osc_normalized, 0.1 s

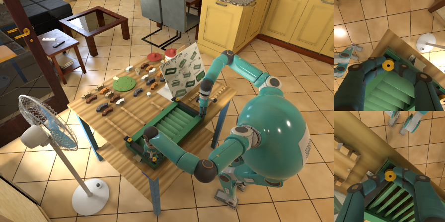R 397 66 83, 1 1 -100, -58 82 0, 16, tips 0 -17 145, 12 16 146, -12 17 146. L 444 516 81, -1 0 -100, 89 46 -1, 15, tips 0 16 144, 12 -16 145, -12 -16 145. Base. Camera 45 954 1122, 39 -55 -74, -82 -58 0

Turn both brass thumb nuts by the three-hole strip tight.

[0.003, 0.003, 0.000, -0.006, -0.003, -0.319, 0.98, 0.000, -0.007, 0.007, 0.000, 0.006, 0.006, 0.000, 0.006, 0.006, 0.002, -0.002, -0.001, 0.006, 0.004, -0.324, 0.99, 0.000, 0.009, 0.013, 0.000, 0.000, 0.000, 0.000, 0.000, 0.000, 0.000, 0.000, 0.000]
